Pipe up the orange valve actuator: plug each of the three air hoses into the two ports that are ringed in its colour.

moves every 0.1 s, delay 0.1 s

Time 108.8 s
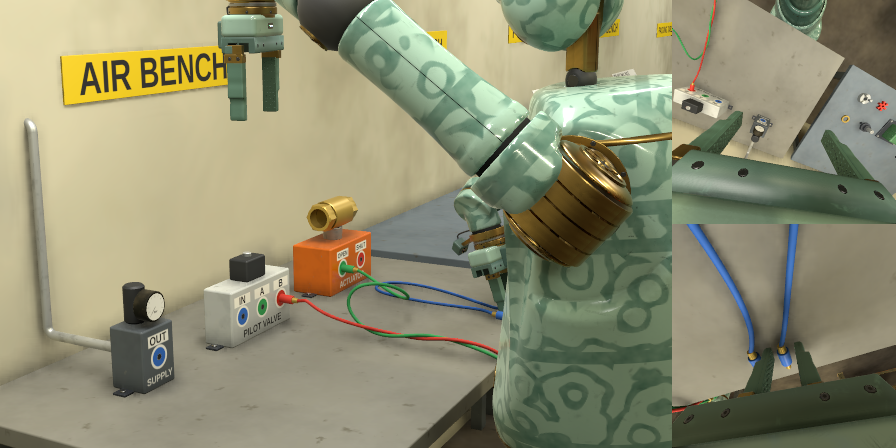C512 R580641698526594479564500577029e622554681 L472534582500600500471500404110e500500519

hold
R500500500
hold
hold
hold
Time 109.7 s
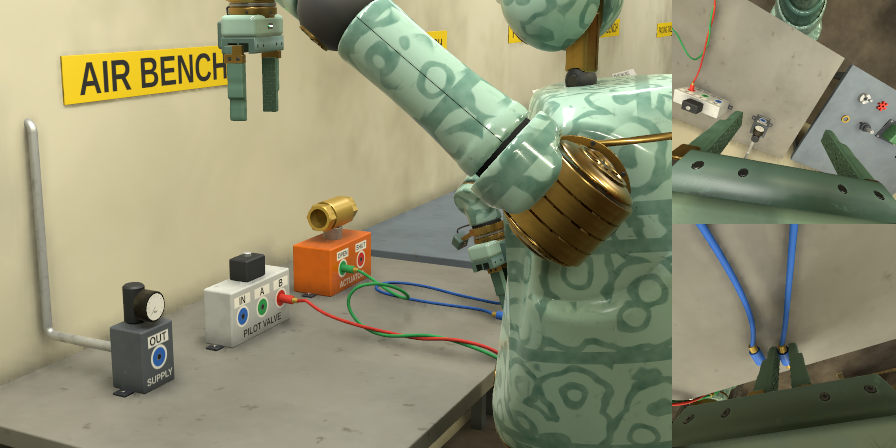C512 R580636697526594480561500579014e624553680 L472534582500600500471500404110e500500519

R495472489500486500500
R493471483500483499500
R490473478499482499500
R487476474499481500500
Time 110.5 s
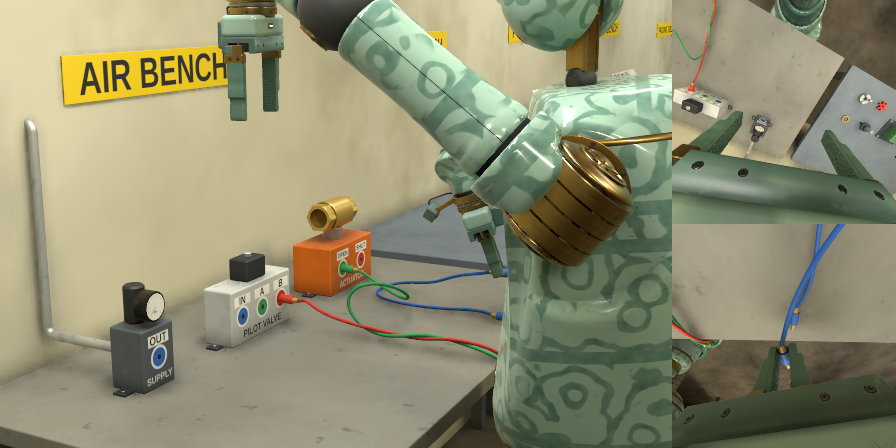C512 R569617679533594496513500599014e622549681 L472534582500600500471500404110e500500519

R479489471500481500500
R479491471499481500500
R478493471499482500500
R477493471499482500500
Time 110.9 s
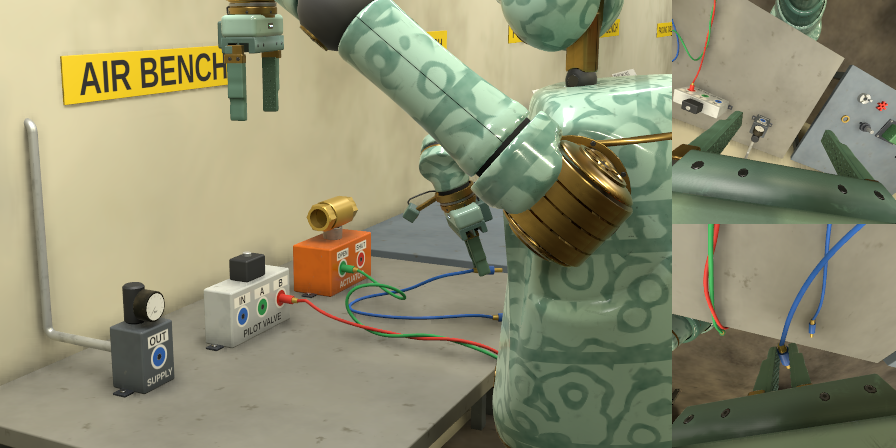C512 R560613666533594505485500599014e610549685 L472534582500600500471500404110e500499519

R476494472500482500500
R475496472500481500500e456498506
R475497473499481500500e455498502
R475497474499482500500e455499499
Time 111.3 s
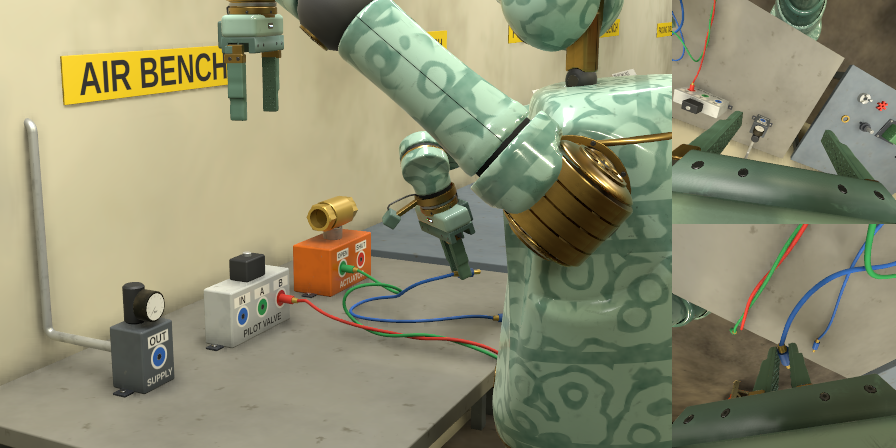C512 R548611653530594516454500589014e591549688 L472534582500600500471500404110e500499519

R475498473500482500500e453501496
R473498474500482500500e452498493
R472500474499481500500
R471500474499481501500
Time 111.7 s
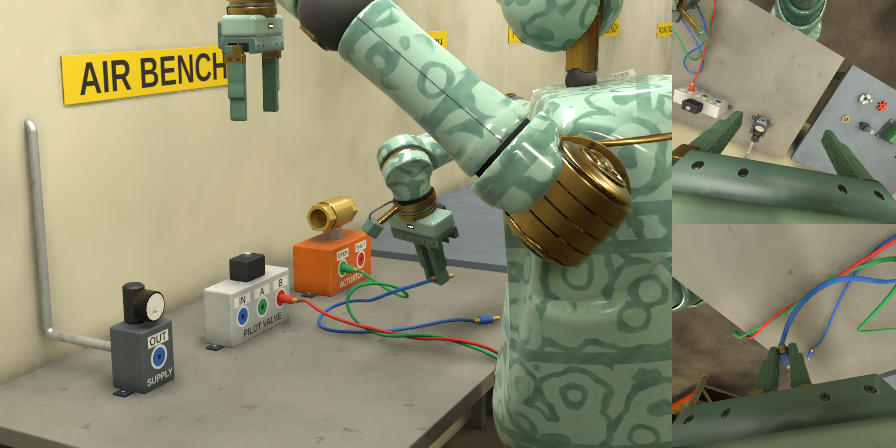C512 R537611643526594523434500575014e570549685 L472534582500600500471500404110e500500519

R471500475500481501500
R471501476500482500500
R471502476500482500500
R470502476499481501500
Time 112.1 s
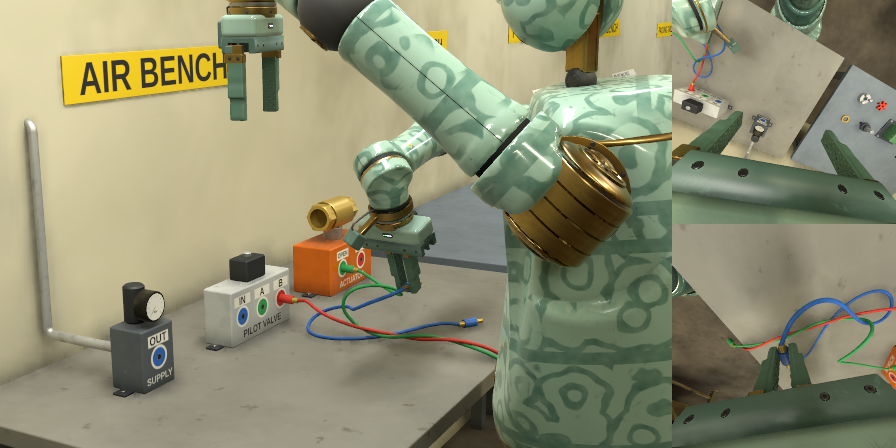C512 R524611633519594529416500554014e552548678 L472534582500600500471500404110e500500519

R469501477499481501500
R470502477500481500500
R469503477500481500500
R468503478500481501500
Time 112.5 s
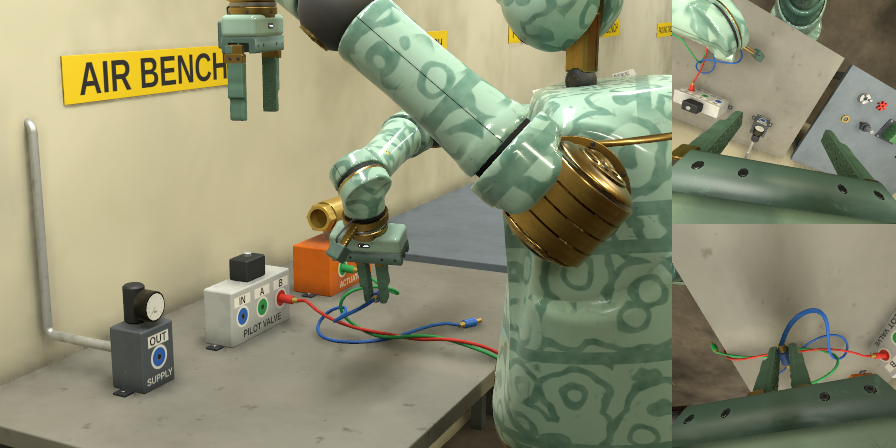C512 R509613622509594533403501525014e538546668 L472534582500600500471500404110e500500519

R468503479500482501500
R468503480500482501500
R467504480499481500500
R466504480499481500500
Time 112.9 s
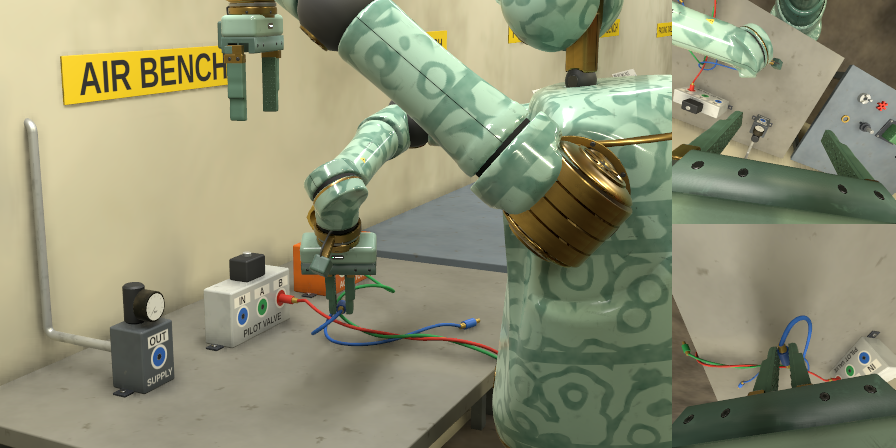C512 R496614614501594535400501501014e529545658 L472534582500600500471500404110e500500519

R465504481500481501500
R465505483500481501500
R466506484500481501500e490506483
R465506484500481501500
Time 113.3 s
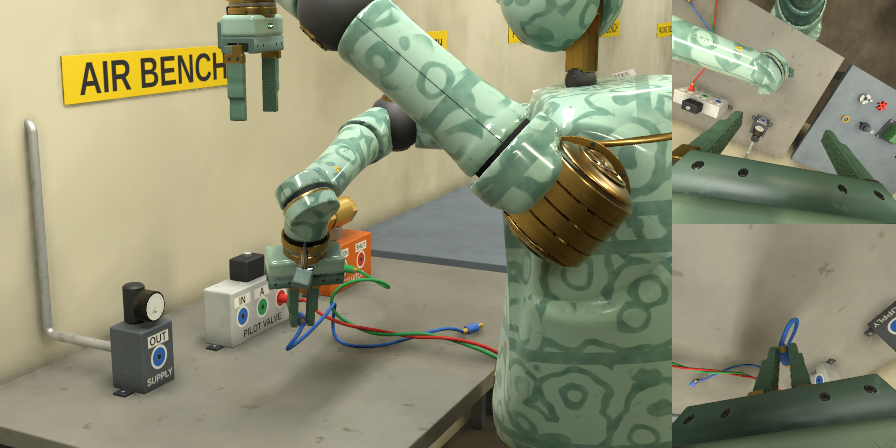C512 R479617606490594533405501469014e522546648 L472534582500600500471500404110e500499519

R464507485499481501500
R464508487499481500500
R464508490500481500500
R464510492500481501500
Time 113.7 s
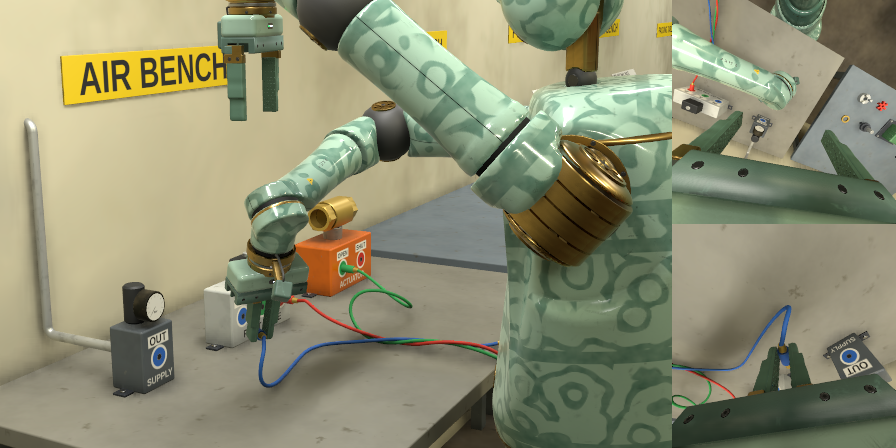C512 R465620601483594529415501447014e518549640 L472534582500600500471500404110e500499519

R464512495500481501500
R464513498500481501500
R465514502500481500500
R467515506500482500500
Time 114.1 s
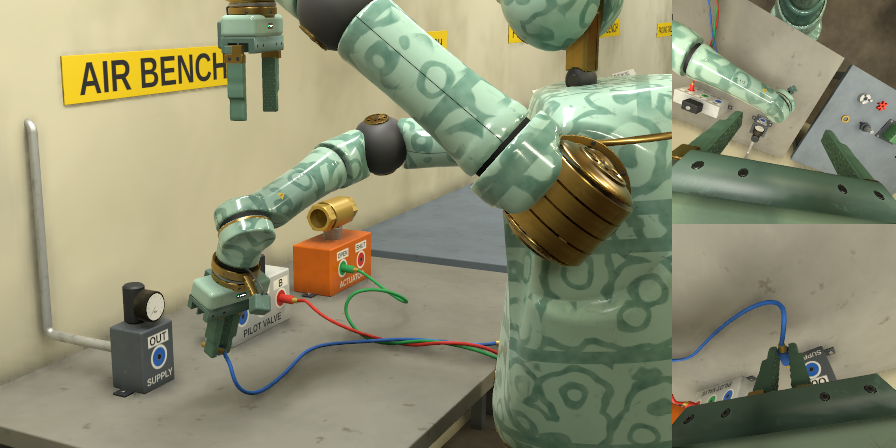C512 R447627601474594523436501423014e516554633 L472534582500600500471500404110e500499519

R474512508499485501500
R481509508499489501500
R489506507500493501500
R493503504500496500500
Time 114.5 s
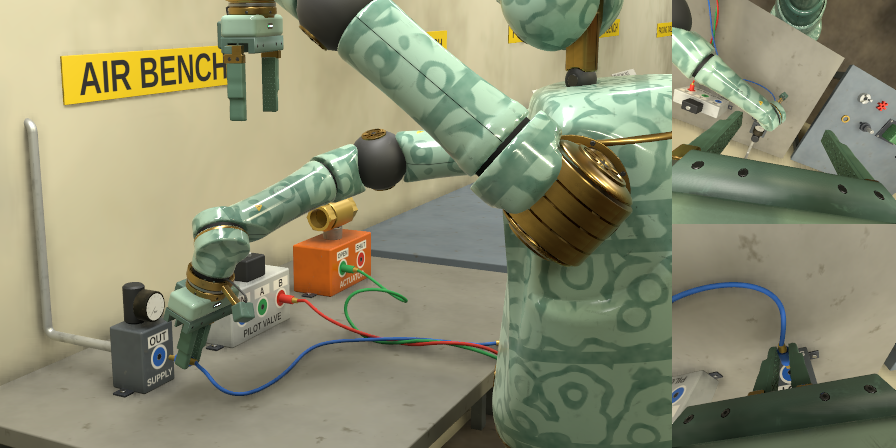C512 R440630603470594518448500414014e515558631 L472534582500600500471500404110e500499519

R497501502500498500500
hold
R500500501
hold
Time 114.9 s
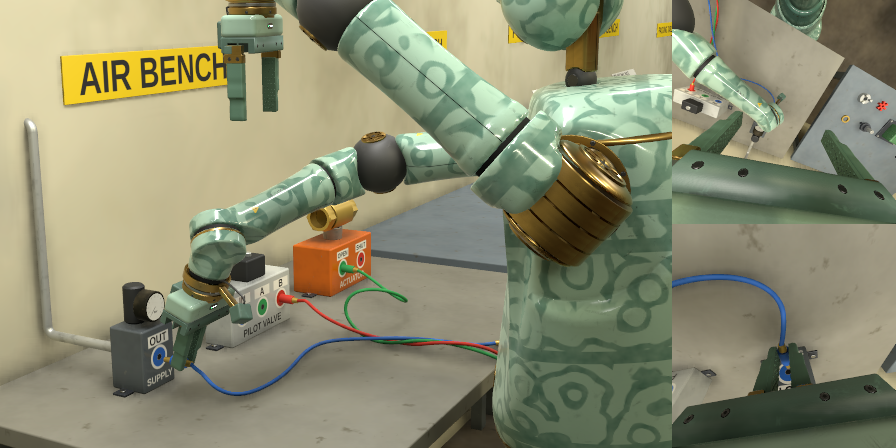C512 R439631604470594517450500413014e515559630 L472534582500600500471500404110e500499519

hold
hold
R499500502501500503500
R497500505502500505500
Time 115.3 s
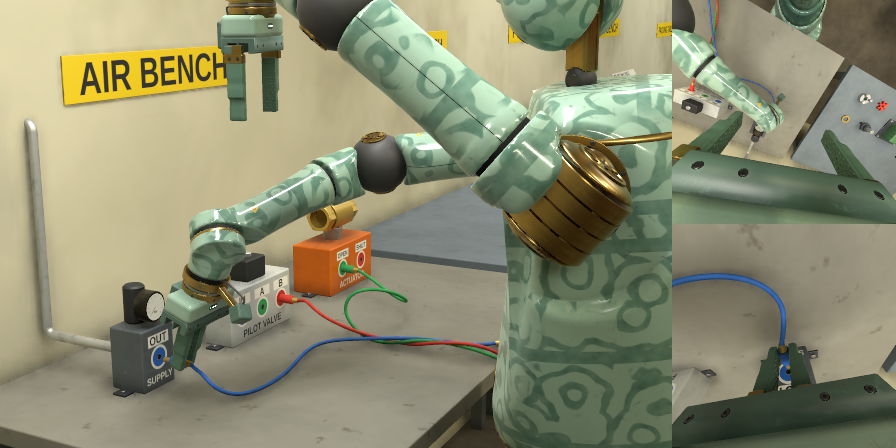C512 R439631604469593518450500414014e516559631 L472534582500600500471500404110e500499519

R497500505502500504500
R498500502
R497500501
R495499502
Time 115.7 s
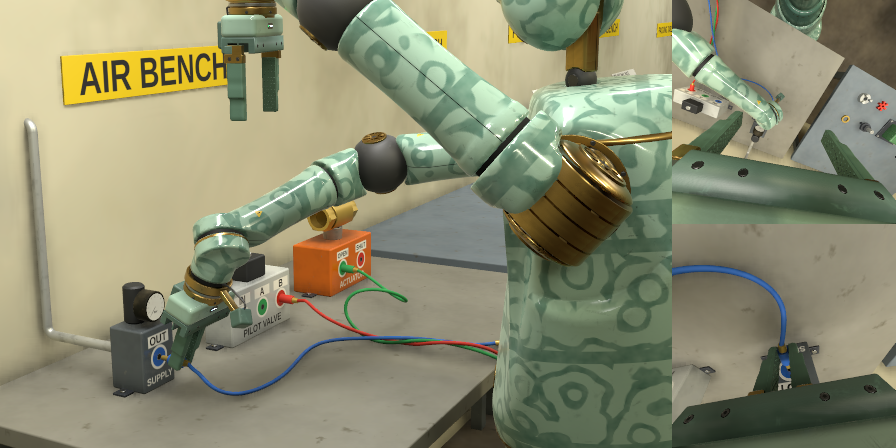C512 R437631606466592520450500414014e516559631 L472534582500600500471500404110e500499519

R494499504
R493499505
R489500507
R487500509
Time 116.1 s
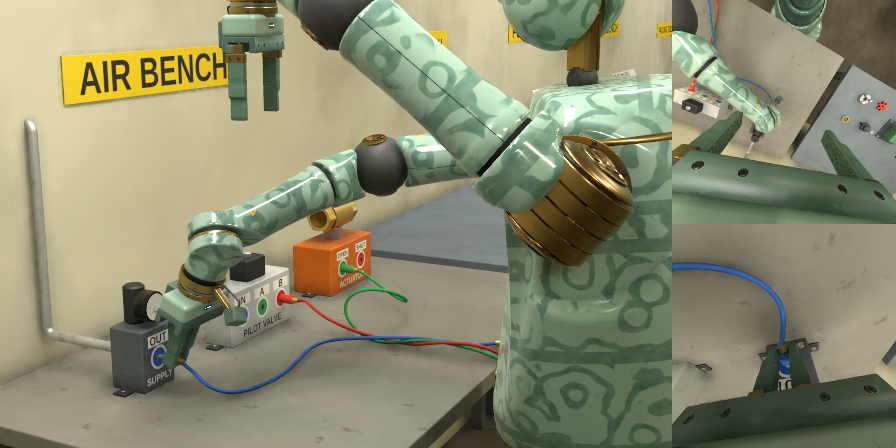C512 R435631607466592519450499413014e515560628 L472534582500600500471500404110e500499519

R487500509501500501500
R486500510
R488500508502500503500
hold
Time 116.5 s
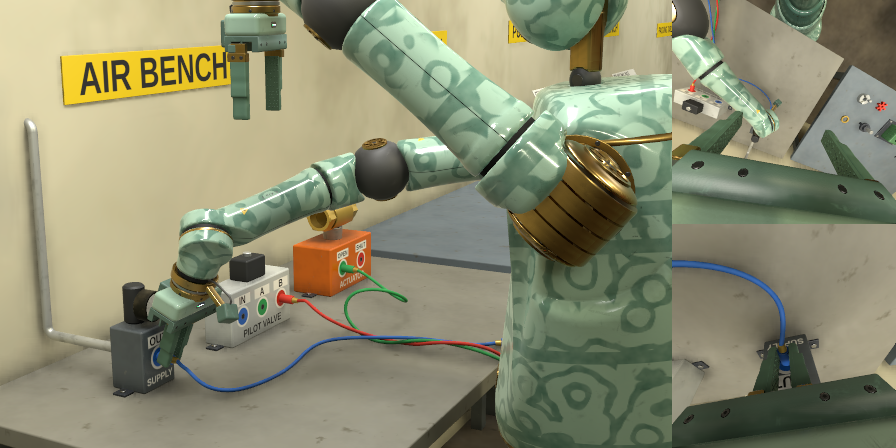C512 R433631608468593519450500414014e515561625 L473534582500600500471500404110e500499519

R493501506502500503500
R498500503501500502500
R500500502
R501500501
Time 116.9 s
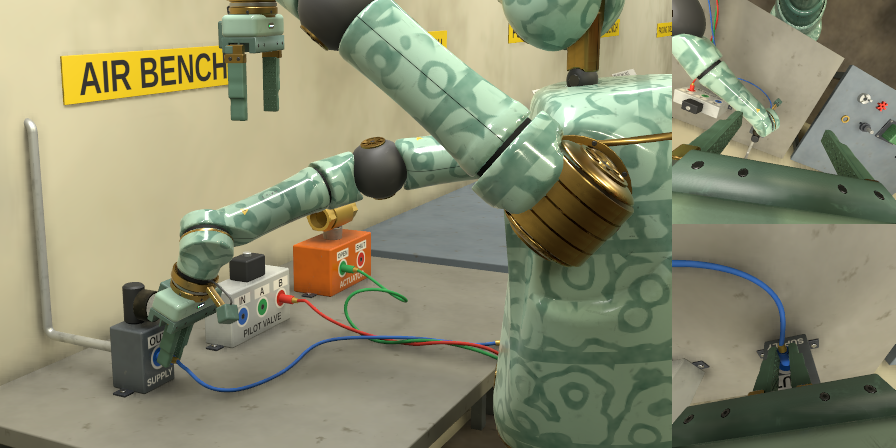C512 R433631608467592519450500413014e515560627 L472534582500600500471500404110e500499519

hold
hold
hold
R501500501500500501515
hold
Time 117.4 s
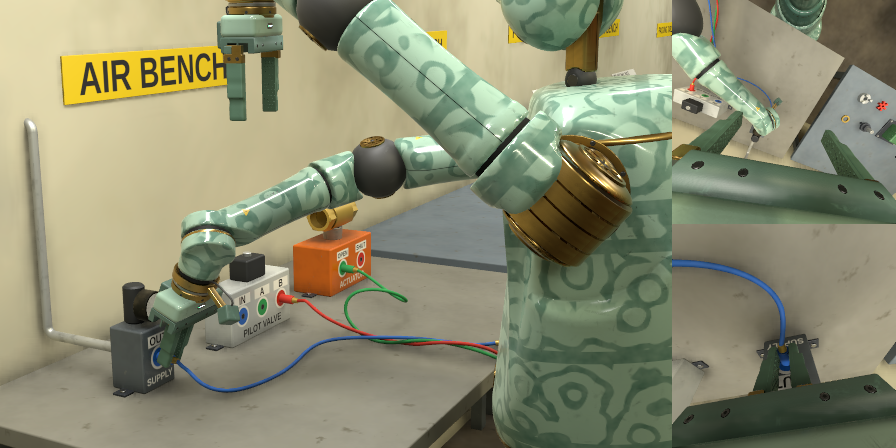C512 R433631608466592519450500413014e515560628 L472534582500600500471500404110e500499519

R501500500
hold
R501498499
R503492498
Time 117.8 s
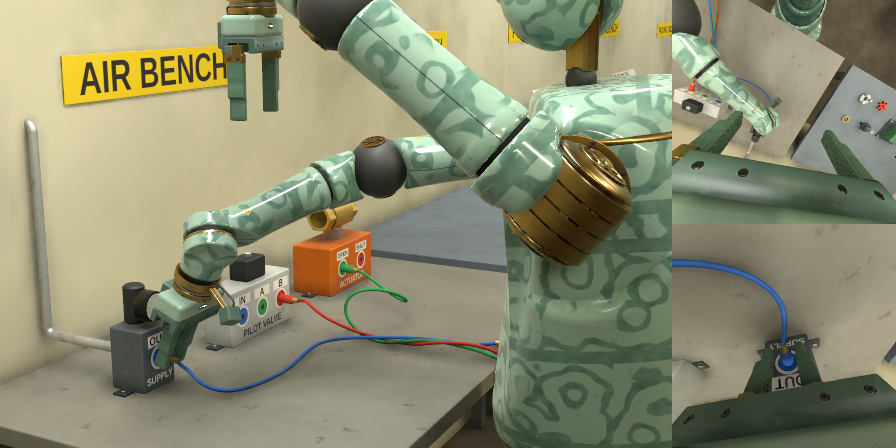C512 R434631608466592519450499413029e515560628 L472534582500600500471500404110e500499519

R506486497e501493509
R512481498
R518479500500501500500
R524479506500505500500
